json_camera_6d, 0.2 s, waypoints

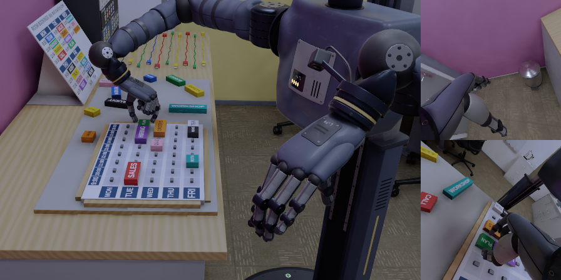R -194 -64 1371, -3 89 46, 100 1 4, 22, tips 15 22 124, 15 71 125, 6 45 63, -10 43 56, -22 42 51. L 111 91 616, -3 89 46, 88 -20 44, 96, tips 15 12 123, 21 -106 124, 4 -106 125, -13 -107 122, -28 -104 102. Base. Camera 638, 3 -89 -46
{"right": {"position": [-0.194, -0.064, 1.371], "rotation": [-0.031, -0.462, 0.886, 0.999, 0.012, 0.042], "gripper": 0.022, "thumb": [0.015, 0.022, 0.124], "index": [0.015, 0.071, 0.125], "middle": [0.006, 0.045, 0.063], "ring": [-0.010, 0.043, 0.056], "little": [-0.022, 0.042, 0.051]}, "left": {"position": [0.111, 0.091, 0.616], "rotation": [-0.482, -0.418, 0.770, 0.876, -0.199, 0.440], "gripper": 0.096, "thumb": [0.015, 0.012, 0.123], "index": [0.021, -0.106, 0.124], "middle": [0.004, -0.106, 0.125], "ring": [-0.013, -0.107, 0.122], "little": [-0.028, -0.104, 0.102]}, "base": [0.000, 0.000, 0.000]}

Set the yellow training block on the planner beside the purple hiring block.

{"right": {"position": [-0.197, -0.080, 1.374], "rotation": [-0.031, -0.463, 0.886, 0.999, 0.012, 0.041], "gripper": 0.022, "thumb": [0.015, 0.021, 0.124], "index": [0.015, 0.072, 0.125], "middle": [0.006, 0.043, 0.070], "ring": [-0.010, 0.041, 0.062], "little": [-0.021, 0.040, 0.056]}, "left": {"position": [0.111, 0.091, 0.616], "rotation": [-0.482, -0.418, 0.770, 0.875, -0.199, 0.440], "gripper": 0.096, "thumb": [0.015, 0.012, 0.123], "index": [0.021, -0.106, 0.124], "middle": [0.004, -0.106, 0.125], "ring": [-0.013, -0.107, 0.122], "little": [-0.028, -0.104, 0.102]}, "base": [0.000, 0.000, 0.000]}
